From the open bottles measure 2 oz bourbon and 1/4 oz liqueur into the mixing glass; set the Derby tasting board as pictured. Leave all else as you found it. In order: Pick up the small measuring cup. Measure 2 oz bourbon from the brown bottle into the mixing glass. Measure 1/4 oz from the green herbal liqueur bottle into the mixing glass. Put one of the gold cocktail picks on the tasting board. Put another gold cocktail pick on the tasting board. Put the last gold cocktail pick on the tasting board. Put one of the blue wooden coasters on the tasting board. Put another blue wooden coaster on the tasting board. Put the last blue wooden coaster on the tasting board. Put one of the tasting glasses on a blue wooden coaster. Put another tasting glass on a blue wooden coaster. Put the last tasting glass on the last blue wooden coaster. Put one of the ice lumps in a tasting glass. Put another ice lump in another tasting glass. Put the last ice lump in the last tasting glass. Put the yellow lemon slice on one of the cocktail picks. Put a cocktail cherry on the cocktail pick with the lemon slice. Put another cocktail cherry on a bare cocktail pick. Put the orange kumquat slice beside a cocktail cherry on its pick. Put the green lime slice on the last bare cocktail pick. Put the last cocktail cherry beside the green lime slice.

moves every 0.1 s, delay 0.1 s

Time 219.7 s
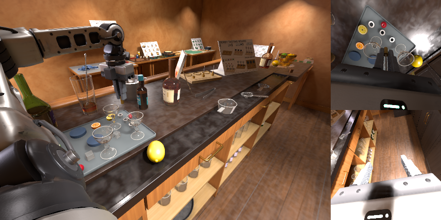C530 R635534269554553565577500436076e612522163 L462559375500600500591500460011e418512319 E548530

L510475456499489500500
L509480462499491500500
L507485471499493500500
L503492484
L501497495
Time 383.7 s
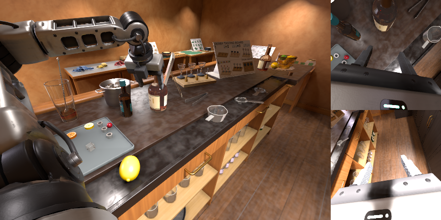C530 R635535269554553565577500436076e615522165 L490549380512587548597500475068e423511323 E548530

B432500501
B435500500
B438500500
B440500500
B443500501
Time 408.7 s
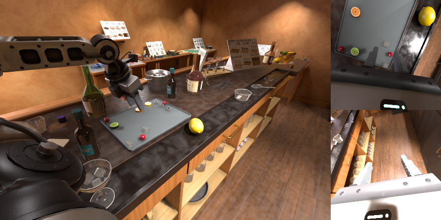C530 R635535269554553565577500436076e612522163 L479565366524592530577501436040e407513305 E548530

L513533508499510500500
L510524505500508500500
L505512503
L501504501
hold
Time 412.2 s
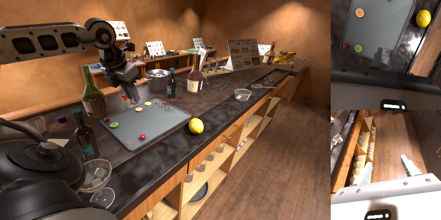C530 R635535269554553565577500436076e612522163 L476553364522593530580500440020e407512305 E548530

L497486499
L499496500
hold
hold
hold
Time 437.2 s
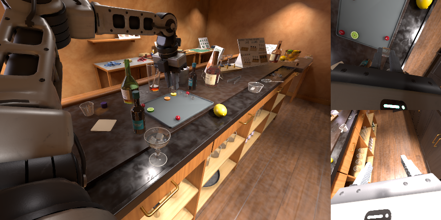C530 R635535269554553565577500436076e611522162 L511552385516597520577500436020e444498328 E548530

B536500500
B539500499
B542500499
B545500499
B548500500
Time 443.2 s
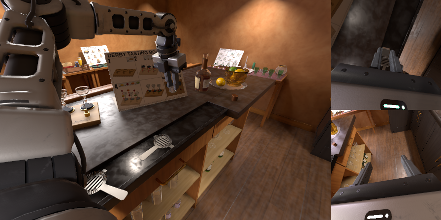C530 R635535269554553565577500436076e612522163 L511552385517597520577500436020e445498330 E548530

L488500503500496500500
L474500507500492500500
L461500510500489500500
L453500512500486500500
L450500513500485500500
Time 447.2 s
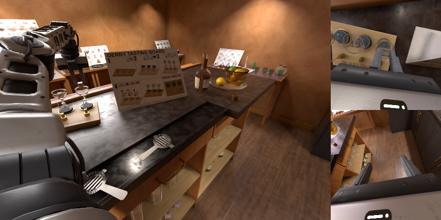C530 R635535269554553565577500436076e612522163 L404558412489597524591500542020e430516331 E548530

L500513500
L500512500
L500508500
hold
L500500500
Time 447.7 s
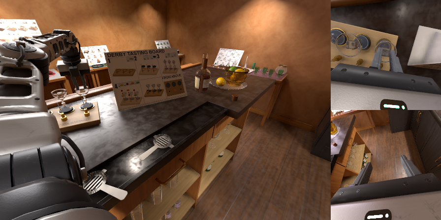C530 R635535269554553565577500436076e612522163 L404564412489597524591500542020e427519329 E548530

hold
hold
L500500500500500500510
L500500500500500500503
L500498500
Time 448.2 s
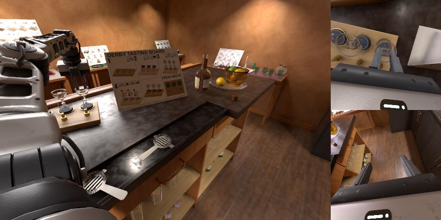C530 R635535269554553565577500436076e612522163 L404564412489597524591500542026e427519329 E548530

L500491500
L501484499
L505485496
L509490492
L510495489500499500500
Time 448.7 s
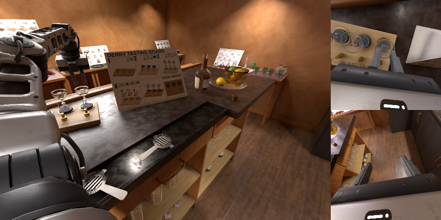C530 R635535269554553565577500436076e612522163 L405558411489596524591500542023e427517329 E548530

L510496489e484495486
L511495489499499500500e490491488
L517496483499498499500e487486482
L524498474499498499500e483483475
L529500468499497499500
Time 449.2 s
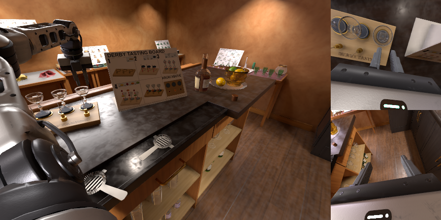C530 R635535269554553565577500436076e612522163 L413557404489597523590500544023e419513321 E548530

L533500464499496499500
L536500462499496499500
L536500461498497499500e490488478
L536500461498497499500e492492482
L537500462499496499500
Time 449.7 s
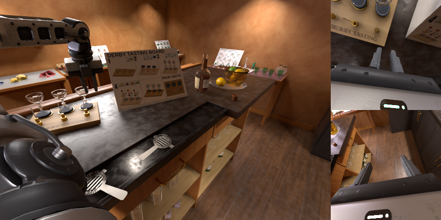C530 R635535269554553565577500436076e612522163 L431557384488597521587500550023e412504306 E548530

L538500462499496499500
L538499462498497499500
L537499463498497499500
L537499463499496499500
L535500465499497500500
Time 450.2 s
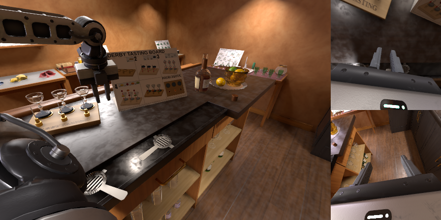C530 R635535269554553565577500436076e612522163 L450557364488598519583499556023e411498299 E548530

L529500471499498500500
L520499480499498499500
L510499490
hold
L501500500
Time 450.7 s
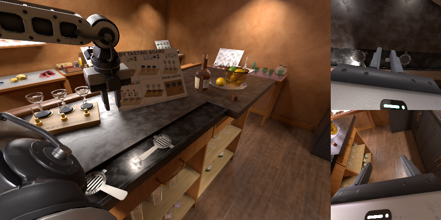C530 R635535269554553565577500436076e612522163 L461557353488598517581499559023e413495297 E548530

hold
B499500500
B496500500
B491500500
B486500500
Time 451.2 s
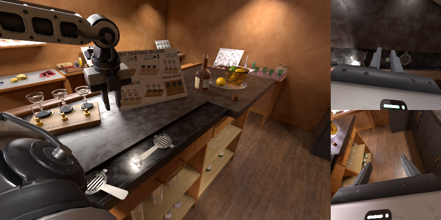C530 R635535269554553565577500436076e612522163 L461557353488598517581499559023e413495297 E548530

B481500501
B475500501
B470500501
B465500500
B461500501
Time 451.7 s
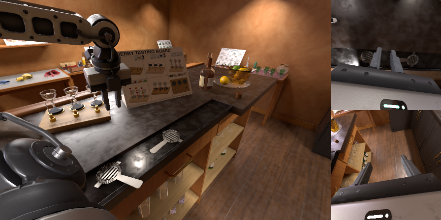C530 R635535269554553565577500436076e613522164 L461557353488598517581499559023e414495299 E548530

B457500501
B452500501
B448500501
B444500502
B441500502
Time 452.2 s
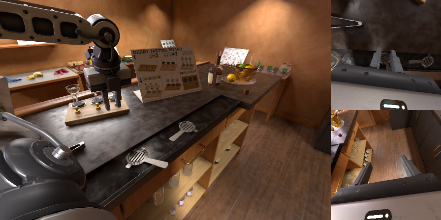C530 R635535269554553565577500436076e614522165 L461557353488598517581499559023e415495299 E548530

B438500501
B435500501
B432500501
B430500502
B428500502
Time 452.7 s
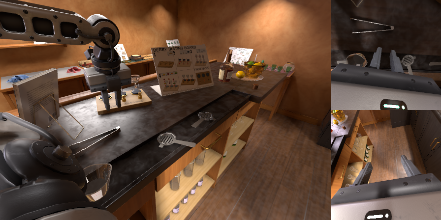C530 R635535269554553565577500436076e615522165 L461557353488598517581499559023e415495300 E548530

B427500502
B425500502
B424499502
B424499502
B424500501
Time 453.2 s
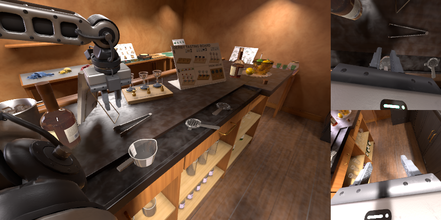C530 R635535269554553565577500436076e615522165 L461557353489598517581499559023e416495300 E548530

B424500501
B425500502
B426500502
B427500502
B429500502
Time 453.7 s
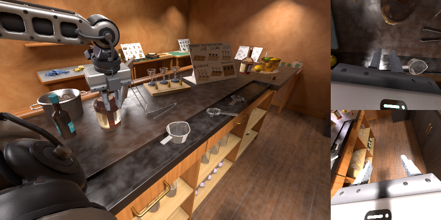C530 R635535269554553565577500436076e615522165 L461557353488598517581499559023e416495300 E548530

B431500502
B433500501
B436500501
B439500501
B443500502
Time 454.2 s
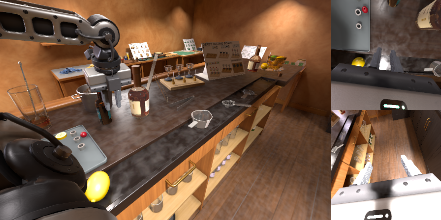C530 R635535269554553565577500436076e615522165 L461557353489598517581499559023e415495300 E548530

B446500501
B450500501
B454500501
B459500501
B463500501
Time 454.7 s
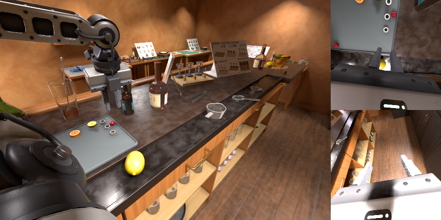C530 R635535269554553565577500436076e614522164 L461557353489598517581499559023e414495299 E548530

B468500501
B473500501
B478500500
B483500500
B488500500
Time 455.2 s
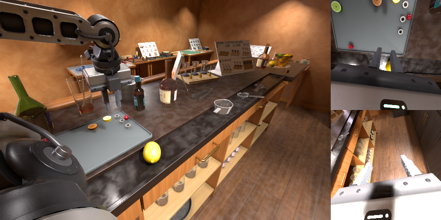C530 R635535269554553565577500436076e613522163 L461557353489598517581499559023e413495298 E548530

B493500501
hold
hold
hold
hold
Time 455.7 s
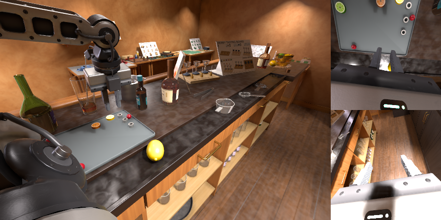C530 R635535269554553565577500436076e612522163 L461557353488598517581499559023e413495297 E548530

hold
L495506509500499500520
L490512519
L484517528499498500500
L481521534499497499500
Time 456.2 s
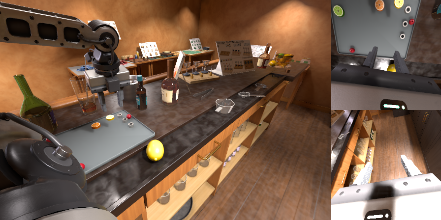C530 R635535269554553565577500436076e612522163 L458560358488598517580499560043e413496299 E548530

L479523537499497499500
L479523538500497500500
L479523537500497500500
L479523537500497500500
L479523538500497500500
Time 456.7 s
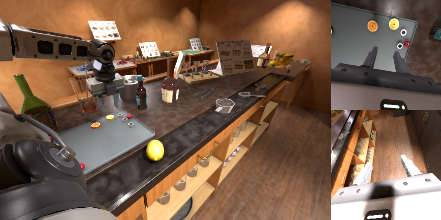C530 R635535269554553565577500436076e612522163 L447572377489598514577500564043e414503309 E548530

L480522537500498500500
L484518531500498500500
L488514523500498500500
L493507513
hold
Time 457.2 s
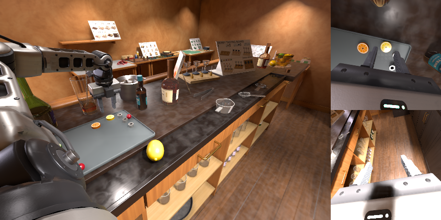C530 R635535269554553565577500436076e612522163 L438582393488599512574500568043e417515320 E548530

hold
L500500500
L500502500
L500508500
L500514500
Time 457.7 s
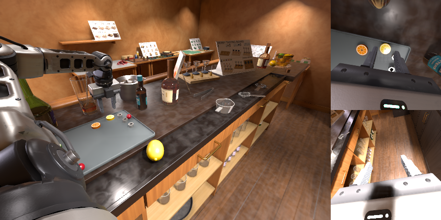C530 R635535269554553565577500436076e612522163 L438582393488598513574500567043e418516321 E548530

L500518500
L500519500
L500518500
L501515500
L500509500
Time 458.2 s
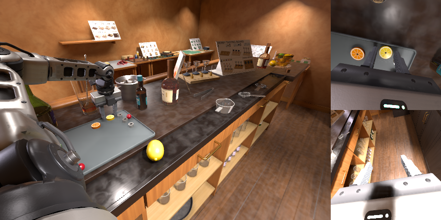C530 R635535269554553565577500436076e612522163 L438592393488599513574500567043e418519322 E548530

hold
hold
hold
L500500500501500500497
L500500500501500500496
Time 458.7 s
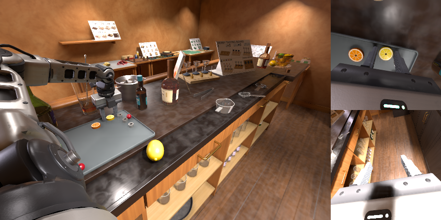C530 R635535269554553565577500436076e612522163 L438593393488598513574500567043e418519322 E548530

hold
L500500500499500500497
hold
L500500500500500500497
hold
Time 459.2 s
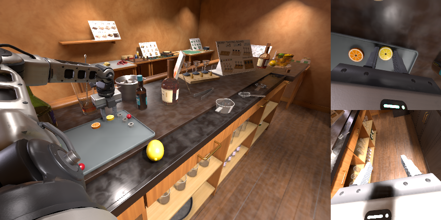C530 R635535269554553565577500436076e612522163 L438593393488598513574500567035e418519322 E548530

hold
hold
hold
hold
hold
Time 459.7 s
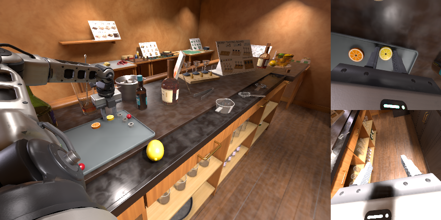C530 R635535269554553565577500436076e612522163 L438593393488598513574500567034e418519322 E548530

hold
hold
L500493500
L501486499
L505481493
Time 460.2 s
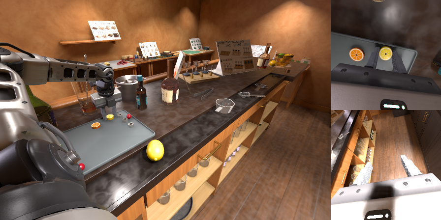C530 R635535269554553565577500436076e612522163 L438591393488598513574500567034e418519322 E548530

L509481485500501500500
L514476475500503500500
L519472466500504500500e493475479
L521469462500504500500
L521469462499504500500
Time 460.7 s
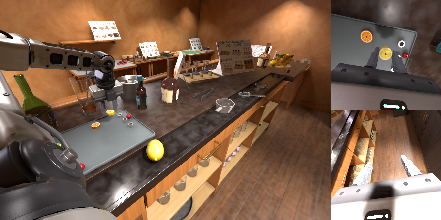C530 R635535269554553565577500436076e612522163 L445579381489598514577499564034e416508315 E548530

L521469462499504500500
L522470462499504500500
L522469462499505500500
L521470463499504499500
L518474468500503499500
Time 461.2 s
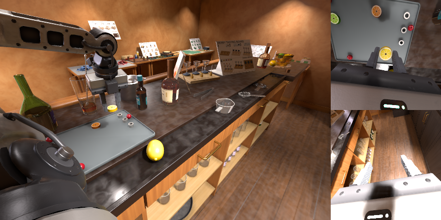C530 R635535269554553565577500436076e612522163 L457562361490598515582500558034e414497303 E548530

L514481476499503500500
L508489487499502500500
L503497496
L500500499
hold
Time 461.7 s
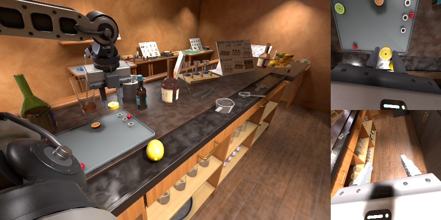C530 R635535269554553565577500436076e612522163 L462555353490598515583500555034e413494297 E548530

hold
B503500500
B508500500
B515500500
B521500500
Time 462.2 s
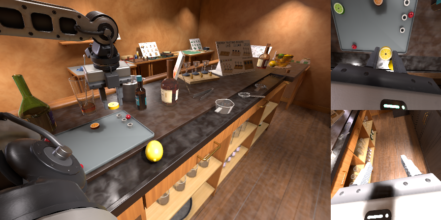C530 R635535269554553565577500436076e612522162 L462555353491598515583500555034e413494297 E548530

B526500500
B531500500
B537500501
B542500501
B547500500
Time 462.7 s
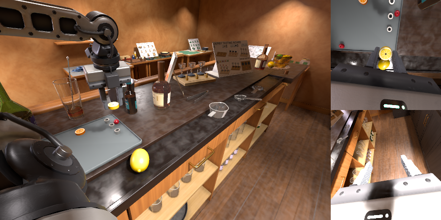C530 R635535269554553565577500436076e610522161 L462555353491598515583500555034e412494296 E548530

B551500500
B555500501
B559500501
B563500500
B566500500
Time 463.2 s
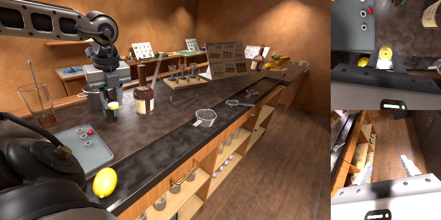C530 R635535269554553565577500436076e610522161 L462555353491598515583500555034e411494295 E548530

B569500501
B571500501
B573500500
B574500500
B575500501
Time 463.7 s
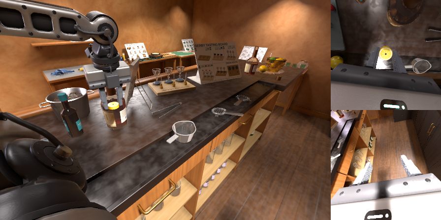C530 R635535269554553565577500436076e609522160 L462555353491598515583500555034e410494294 E548530

B575500501
B575500501
B574500501
B574500501
B572500500
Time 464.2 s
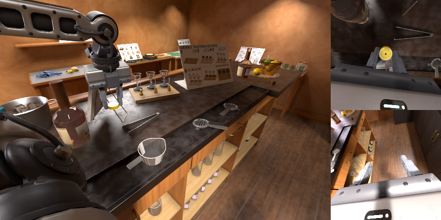C530 R635535269554553565577500436076e609522160 L461555353490598515583500555034e410494294 E548530

B570500500
L500500500 B568500500
B565500501
B562500501
B558500501
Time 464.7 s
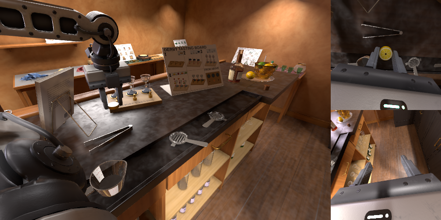C530 R635535269554553565577500436076e609522160 L461555353490598515583500555034e410494295 E548530

B554500500
B549500500
B545500500
B540500500
B535500500
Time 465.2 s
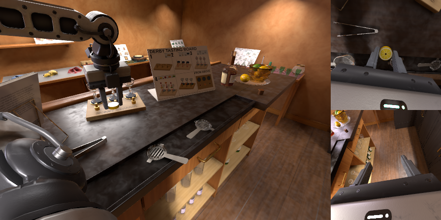C530 R635535269554553565577500436076e610522161 L462555353490598515583500555034e411494295 E548530

B529500501
B524500501
B518500500
B512500500
B506500500
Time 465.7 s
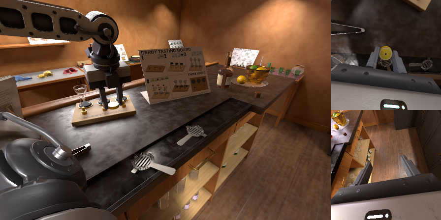C530 R635535269554553565577500436076e611522162 L461555353490598515583500555034e412494296 E548530

hold
hold
hold
hold
L499500501
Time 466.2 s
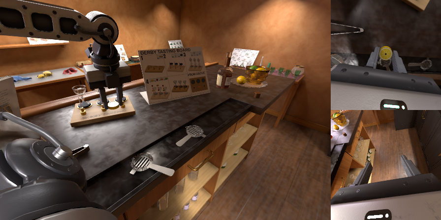C530 R635535269554553565577500436076e612522163 L462555353490598515583500555034e413494297 E548530

L490501507500501500500
L479502515500502500500
L469503522500504500500
L463504527500505500500
L460504529500504500500
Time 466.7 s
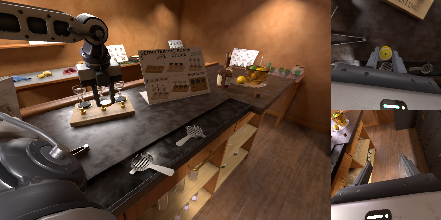C530 R635535269554553565577500436076e612522163 L452556360491598515586500552034e411496296 E548530

L459504530500504500500
L458504530500505501500
L459504530501505501500
L459503530501505500500
L459503530500505500500
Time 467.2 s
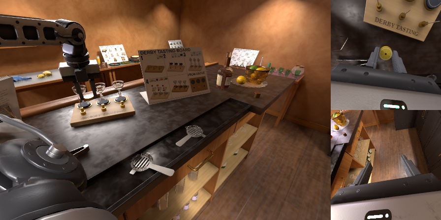C530 R635535269554553565577500436076e612522163 L430559375493599515590500544034e409501299 E548530

L459504529500504500500
L462505528501504501500
L471509521501503501500
L483512513
L493508506
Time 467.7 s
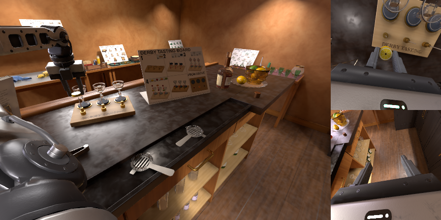C530 R635535269554553565577500436076e612522163 L411562388494599516593500538034e410509307 E548530

hold
L500500500
L500500500500501500500
hold
L501500500500500500500
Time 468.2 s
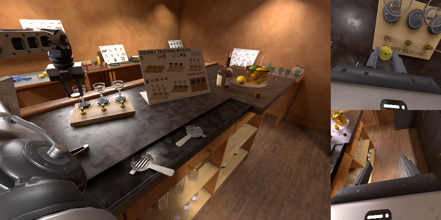C530 R635535269554553565577500436076e612522163 L410563389494598516593500537034e410510308 E548530

hold
hold
L496501508
L493502515
L493505517
